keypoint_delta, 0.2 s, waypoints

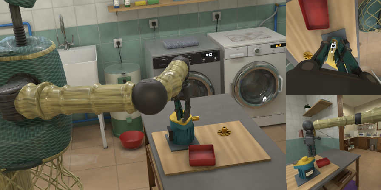R 112 755 1667, 0 100 0, -90 0 43, 19. Camera 934, -3 36 93, 100 9 0

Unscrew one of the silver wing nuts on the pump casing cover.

R501491500502501482495500517
